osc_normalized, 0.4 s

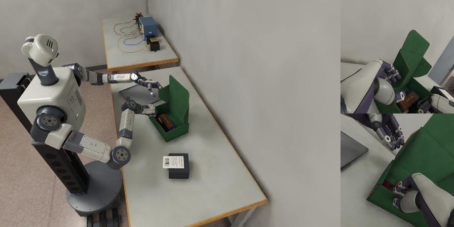R 520 117 879, 20 14 -97, 89 38 24, 0, tips 15 41 124, 23 53 125, 6 53 126, -10 42 56, -22 42 50. L 565 232 973, 21 -91 -37, -96 -12 -26, 30, tips 15 -24 124, 21 -70 126, 4 -69 125, -13 -70 122, -28 -72 109. Base. Camera 538 -845 1807, 8 72 -69, 99 -11 0

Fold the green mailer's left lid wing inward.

[0.000, 0.000, 0.000, 0.000, 0.000, 0.000, 1.00, 0.000, 0.000, 0.000, 0.000, 0.000, 0.000, 0.000, 0.000, 0.000, 0.000, 0.000, 0.000, 0.000, 0.000, 0.000, -0.005, 0.007, 0.003, 0.000, 0.000, 0.000, 0.38, 0.000, 0.000, 0.000, -0.008, 0.003, -0.001, 0.000, 0.000, 0.000, 0.000, 0.000, 0.000, 0.000, 0.000, 0.000, 0.000, 0.000, 0.000]
